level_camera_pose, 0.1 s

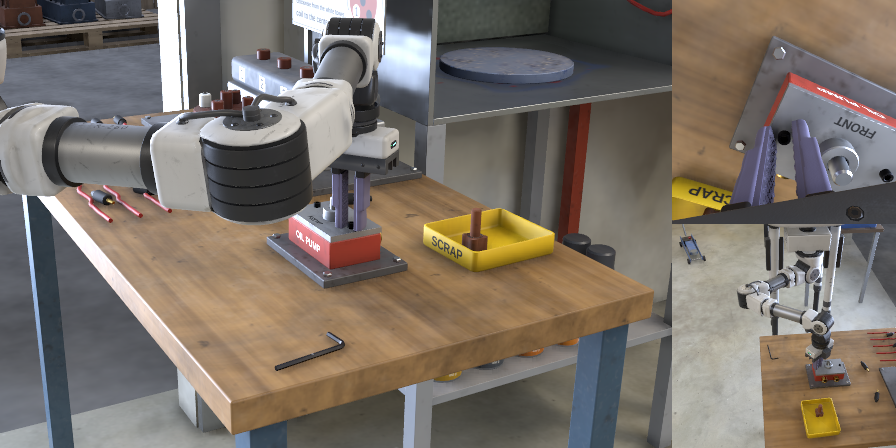R 23 456 1212, 1 100 1, -91 1 41, 14. Base. Camera 528, 0 36 93, 100 -1 0
R506614553501600501409501541014 B500500500

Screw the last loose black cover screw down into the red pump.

R506614553501600501409501542001
